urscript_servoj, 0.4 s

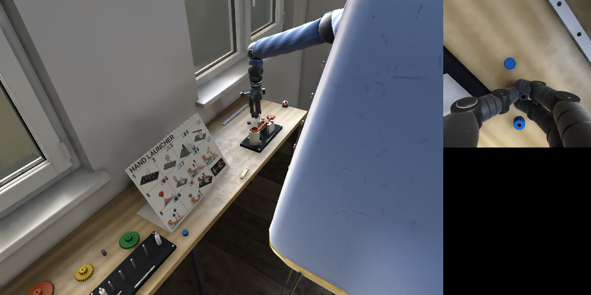R joints 57 58 -79 53 -66 -4 128, 741 -763 803, 0 0 -100, 71 -70 0, 0, tips 0 -8 174, 15 6 176, -15 6 177. Torso joints 910. Base. Camera 8 454 1701, 50 -61 -62, -81 -58 -8
servoj([1.0016, 1.0071, -1.3826, 0.9306, -1.1462, -0.0639, 2.2351])
rq_move(255)
set_thumb([0.000, -0.008, 0.174])
set_index([0.015, 0.006, 0.176])
set_middle([-0.015, 0.006, 0.177])
set_torso([0.910])
set_base([0.000, 0.000, 0.0000])

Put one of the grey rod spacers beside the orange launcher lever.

servoj([1.0449, 1.0938, -1.3972, 1.1171, -1.1898, -0.0907, 2.2763])
set_thumb([0.000, -0.005, 0.173])
set_index([0.015, 0.004, 0.176])
set_middle([-0.015, 0.005, 0.176])
set_base([0.000, 0.000, -0.0004])
